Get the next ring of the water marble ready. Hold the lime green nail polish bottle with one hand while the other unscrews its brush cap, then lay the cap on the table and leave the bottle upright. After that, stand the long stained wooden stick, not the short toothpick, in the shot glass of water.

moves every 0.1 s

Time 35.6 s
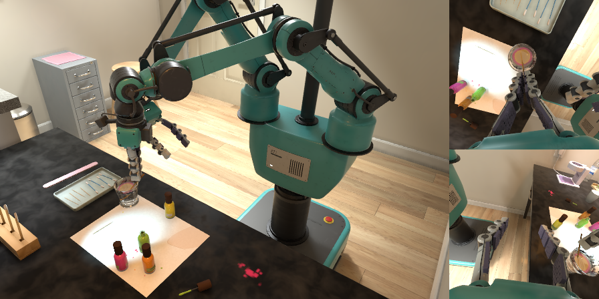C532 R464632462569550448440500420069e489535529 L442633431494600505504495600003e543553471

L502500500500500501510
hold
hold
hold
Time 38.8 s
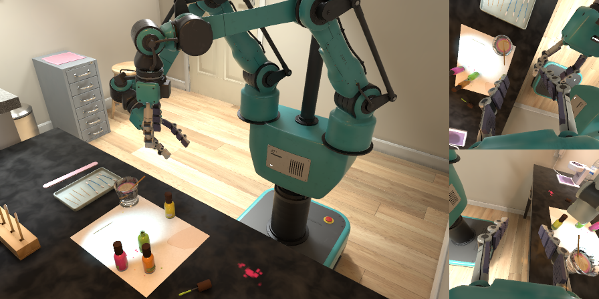C532 R464632462569550448440500420069e489535529 L454610444493600505504495600070e558536480

hold
hold
hold
hold
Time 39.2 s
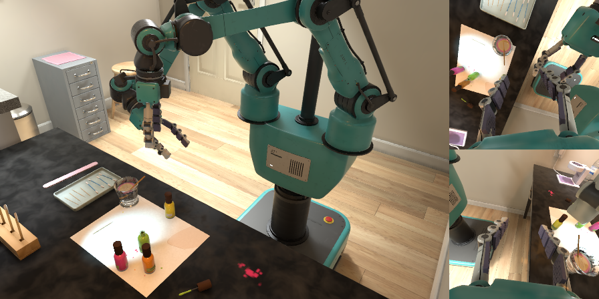C532 R464632462569550448440500420069e489535529 L454610444493600505504495600070e558536480

done
